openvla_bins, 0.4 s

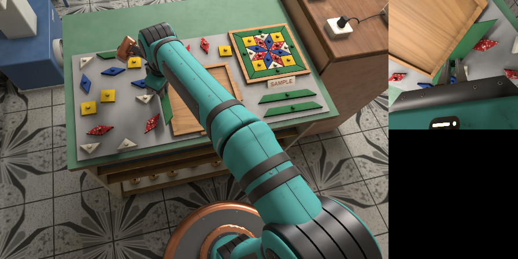R -102 -124 855, -5 42 91, -47 79 -39, 12. Base. Camera 815, 5 -41 -91

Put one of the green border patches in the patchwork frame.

154 129 139 128 129 130 0 128 128 128
